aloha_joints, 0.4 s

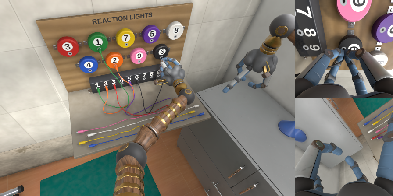R joints 78 86 -83 114 88 -99 26, 573 -483 236, 0 0 -100, 99 17 0, 19, tips 0 -20 163, 146 0 158, 0 20 163, -146 0 158. L joints -10 46 -61 62 -51 -60 -43, 916 -215 159, 100 -1 0, 1 71 71, 1, tips 0 11 179, 10 1 178, 0 -10 178, -12 0 179. Torso joints 395. Base. Camera 169 184 821, 60 -24 -77, -33 -94 4
[-0.171, 0.809, -1.063, 1.086, -0.894, -1.047, -0.757, 0.01, 0.000, 0.011, 0.179, 0.010, 0.001, 0.178, 0.000, -0.010, 0.178, -0.012, 0.000, 0.179, 1.355, 1.492, -1.441, 1.986, 1.538, -1.728, 0.452, 0.10, 0.000, -0.020, 0.163, 0.146, 0.000, 0.158, 0.000, 0.020, 0.163, -0.146, 0.000, 0.158, 0.395, 0.000, 0.000, 0.000]

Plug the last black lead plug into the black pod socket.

[-0.179, 0.824, -1.058, 1.050, -0.893, -1.032, -0.739, 0.00, 0.000, 0.004, 0.175, -0.002, 0.000, 0.172, 0.000, 0.002, 0.171, 0.001, 0.000, 0.172, 1.353, 1.492, -1.442, 1.983, 1.538, -1.728, 0.451, 0.10, 0.000, -0.020, 0.163, 0.145, 0.000, 0.159, 0.000, 0.019, 0.162, -0.145, 0.000, 0.159, 0.395, 0.000, 0.000, 0.000]
